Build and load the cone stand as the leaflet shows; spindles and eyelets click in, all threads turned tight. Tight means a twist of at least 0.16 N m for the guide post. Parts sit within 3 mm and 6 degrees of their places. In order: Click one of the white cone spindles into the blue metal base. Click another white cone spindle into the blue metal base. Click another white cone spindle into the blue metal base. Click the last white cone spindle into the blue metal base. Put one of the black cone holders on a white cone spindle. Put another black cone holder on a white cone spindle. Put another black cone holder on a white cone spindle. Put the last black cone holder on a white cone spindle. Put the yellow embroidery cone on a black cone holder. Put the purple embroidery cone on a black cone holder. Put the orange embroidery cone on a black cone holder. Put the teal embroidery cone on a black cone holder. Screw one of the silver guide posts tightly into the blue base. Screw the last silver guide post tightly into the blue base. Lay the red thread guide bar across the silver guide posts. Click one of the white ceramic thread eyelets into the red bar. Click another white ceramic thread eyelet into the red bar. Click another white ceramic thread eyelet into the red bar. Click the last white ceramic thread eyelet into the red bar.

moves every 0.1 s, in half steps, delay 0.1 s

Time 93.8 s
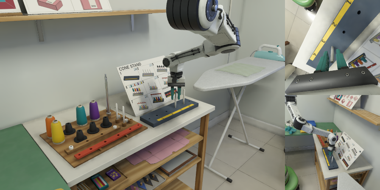C522 R546626551500600500400500506026e586534482

R498434498e520460500
R488444492e516470500
R474460486e508478502
R454480475
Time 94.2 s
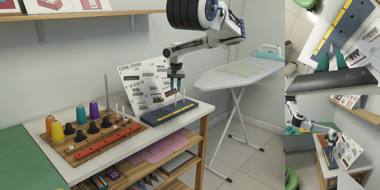C522 R544615549500600500400500506026e590527482

R435488465
R419496455
R411498451
R407498447e476508514
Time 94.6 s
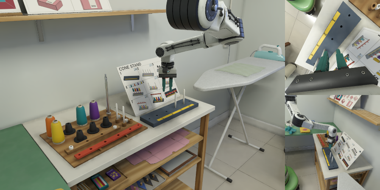C522 R528614541500600500400500506026e587529484

R407498447e470508518
R407500445e466512519
R409504443e464518517
R411502443e460518519
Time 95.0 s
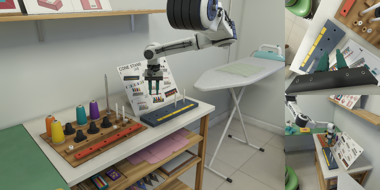C522 R510614529500600500400500506026e581531487

R411502443e456520519
R409500445e448520521
R409500445e444520521
R415500449e442518519
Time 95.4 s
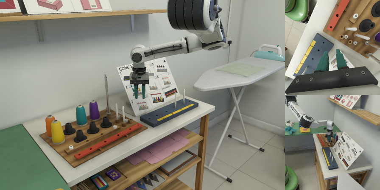C522 R491614518500600500400500506026e570535491

R423502451e444520515
R433502459e450516513
R447504467
R466502479
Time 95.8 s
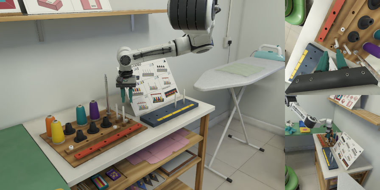C522 R478614510500600500400500506026e562538494

R480502488
R490502496
R494502496
hold
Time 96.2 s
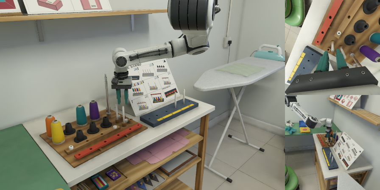C522 R474615507500600500400500506026e557539494

hold
hold
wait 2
R502518502
R502538502
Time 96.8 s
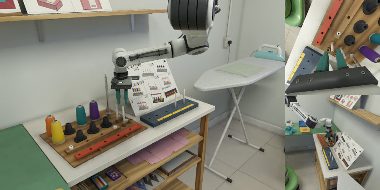C522 R474616507500600500400500506026e557540494

R502554500
R500556500e490524490
R500552500e490520492
R500540500
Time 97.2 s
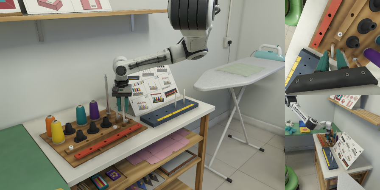C522 R474627507500600500400500506026e555545492

R502522500
hold
hold
R500498498500500500474
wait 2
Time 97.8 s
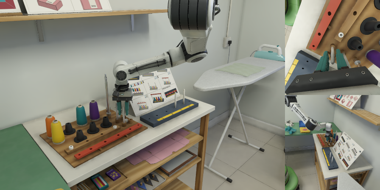C522 R474630507500600500400500506026e555547491

R500500500
hold
hold
hold
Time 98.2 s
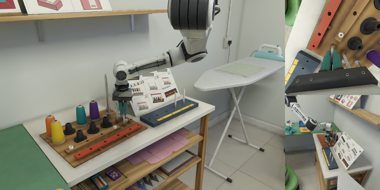C522 R474630507500600500400500506009e555547491

hold
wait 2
R500480500
R500458500
R502444502
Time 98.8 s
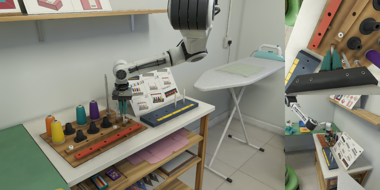C522 R474628507500600500400500506009e555546491

R506444506e514468512
R522458516e524470508
R540474527e534476499
R561486539e548480491
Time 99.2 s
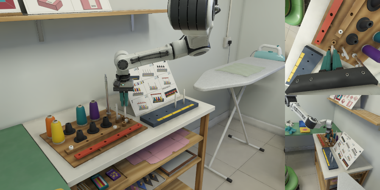C522 R477618509500600500400500506009e558540493

R577490549e556478487
R589496551e562478483
R593498549e562480479
R593500547e560480477
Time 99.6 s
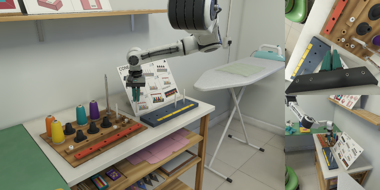C522 R496616520500600500400500506009e573535490

R595502543e556482475
R597504543e552482475
R595502543e548484475
R589502541e538488479
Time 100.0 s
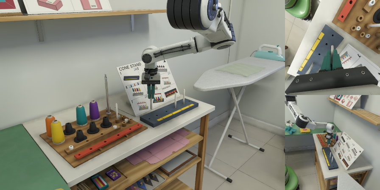C522 R515617530500600500400500506009e584532485

R581502539e532488482
R569504533e524490486
R552506525e516494490
R534506515e508498494
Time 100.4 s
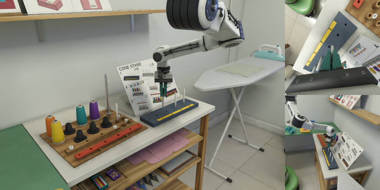C522 R530618537500600500400500506009e589530482

R518504510
R510504504
R504502502
hold
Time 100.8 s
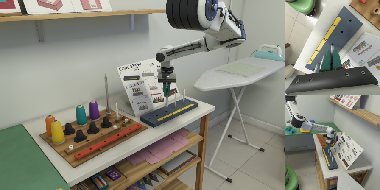C522 R532619538500600500400500506009e589530481

R500500500
hold
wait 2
R500514500
R500526502
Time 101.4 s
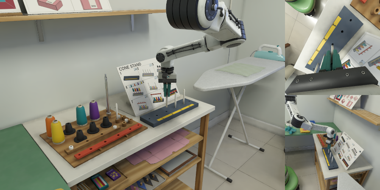C522 R532620538500600500400500506009e589530481

R500532500
R500528500
R500526500
R500524500
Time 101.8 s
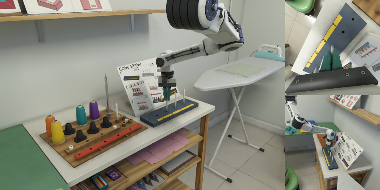C522 R532625538500600500400500506009e588534481

R500516500
R500506500
hold
hold
hold
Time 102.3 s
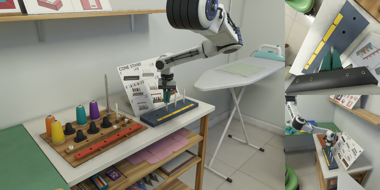C522 R532628538500600500400500506009e587536481

R500510500
R500522500
R500528500e492510502
R500526498
R500528498
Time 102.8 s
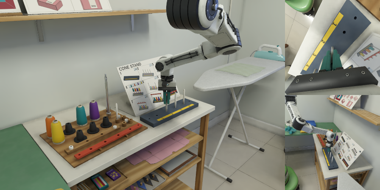C522 R532630538500600500400500506009e586536481

hold
hold
R500518498
R500510498
R500502498
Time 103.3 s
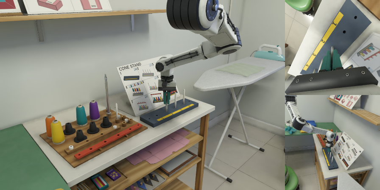C522 R532630539500600500400500506009e586537481

R500496500
R500494500
hold
hold
R500496500
R500498500498500500517
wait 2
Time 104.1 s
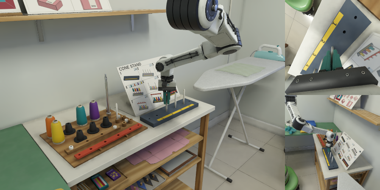C522 R532630539500600500400500506009e586537481

hold
hold
hold
R502498500
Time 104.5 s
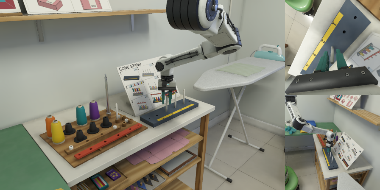C522 R532630539500600500400500506026e586536481

R502478500
R500454498
R498434498e518460502
R496430498e516454506
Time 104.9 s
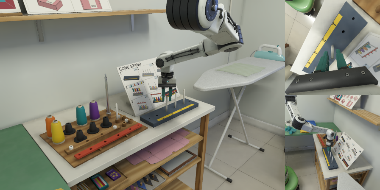C522 R532622538500600500400500506026e588532481

R482444494
R462464487
R436478479
R414486471
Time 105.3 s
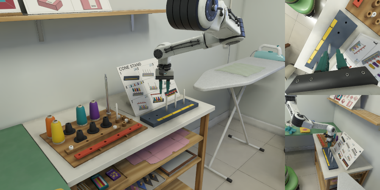C522 R525613536500600500400500506026e588528484

R397492466
R391494466e445510533
R391498466e437514533
R391504468e430518531
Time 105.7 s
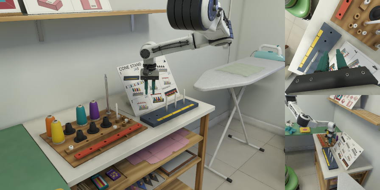C522 R506612530500600500400500506026e580529488

R389506466e424520529
R391506468e420518527
R393506468e420516523
R400504472e422514519
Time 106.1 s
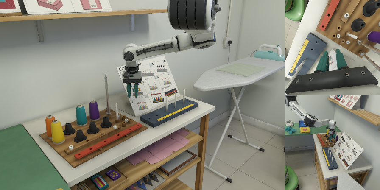C522 R484613523500600500400500506026e564533494

R416504475e432510515
R434504479
R456504485
R474504492
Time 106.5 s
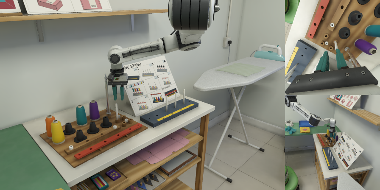C522 R466614517500600500400500506026e548536498

R488502498
R494500498
R498500498
hold
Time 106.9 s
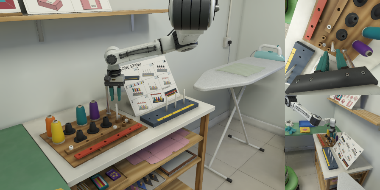C522 R465615517500600500400500506026e546536498

hold
R500500500
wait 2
R500518500
R500538500
R500554498
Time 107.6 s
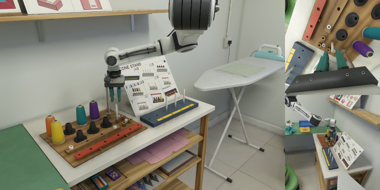C522 R464619517500600500400500506026e545539497

R500558500e490526490
R502552500e490522490
R500540500e492518492
R500522500
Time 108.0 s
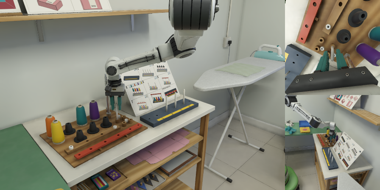C522 R465629517500600500400500506026e543544495

hold
hold
R500498500500500500474
hold
hold
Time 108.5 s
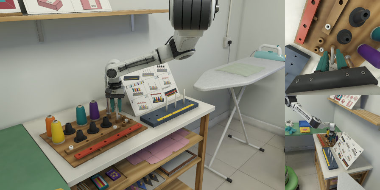C522 R464630517500600500400500506026e543544495

hold
hold
hold
hold
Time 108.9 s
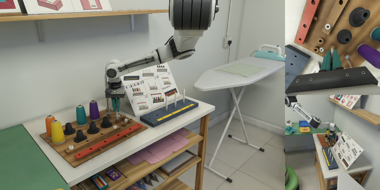C522 R464630517500600500400500506009e543544495

hold
R500478500
R502456500
R502444500
R506448500500500500500e514468512
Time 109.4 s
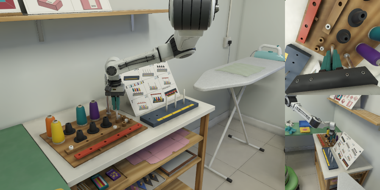C522 R465625517500600500400500506009e545541496

R516460504e520474508
R532476508
R554486513
R576490519
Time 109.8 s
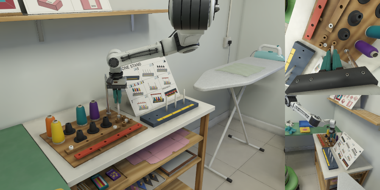C522 R469617518500600500400500506009e551537497

R596494519e582486483
R604498516e586486477
R608502514e586482473
R608504512
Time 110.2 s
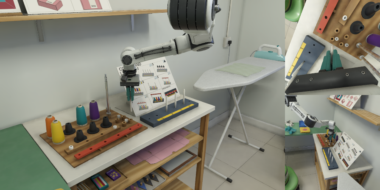C522 R489617522500600500400500506009e569534492

R604504510
R596502511
R582504511
R564506509
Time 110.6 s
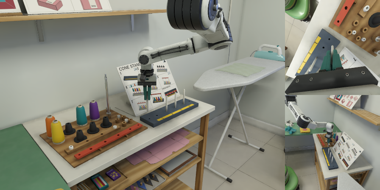C522 R510617524500600500400500506009e583532485

R542506507
R524506504e512494494
R512504502
R506502500
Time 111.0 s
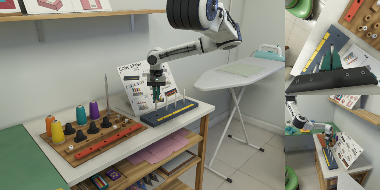C522 R518619526500600500400500506009e587532483

hold
R500500500
hold
hold
R500500500
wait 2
R500514500
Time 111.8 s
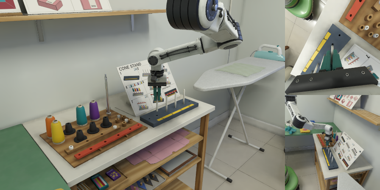C522 R518619526500600500400500506009e587532483

R498528502
R498532502
R500528500
R500526498
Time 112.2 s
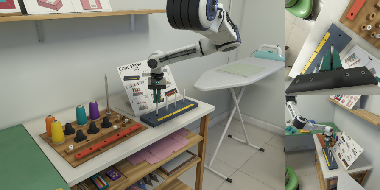C522 R518624526500600500400500506009e585534483

R500524500
R500514500
hold
R500500500
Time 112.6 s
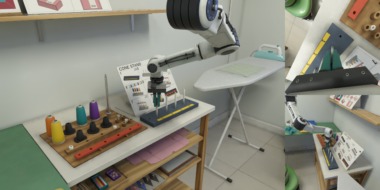C522 R518628526500600500400500506009e584537482

R500500500
hold
R500504500
R500516500
R500524500
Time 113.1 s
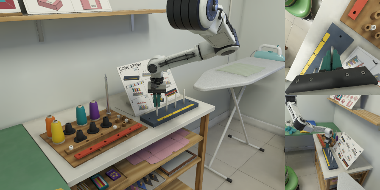C522 R518630526500600500400500506009e584538482

R500526500e492510500
R500528498e494510500
R500528498
hold
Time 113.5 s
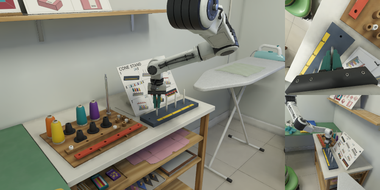C522 R518631526500600500400500506010e583538482

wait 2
R500510498
R500498498
R500496500
R500494500
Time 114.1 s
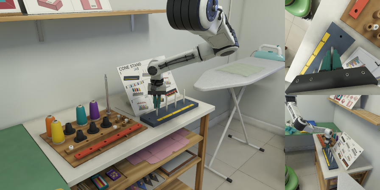C522 R518631526500600501400500506009e584539482

hold
hold
R500498500
R500500500500500500517
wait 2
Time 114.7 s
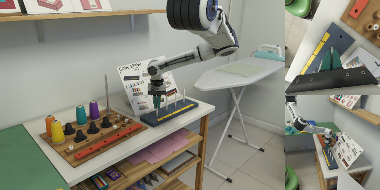C522 R518631526500600501400500506009e584539482

hold
hold
hold
hold
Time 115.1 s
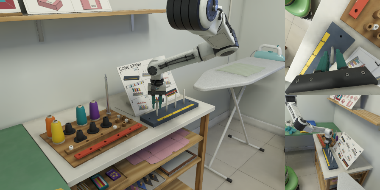C522 R518631527500600501400500506026e584539482

hold
R500496498
R500478498
R500454500
R500436502e514458508
R496430500498500500520
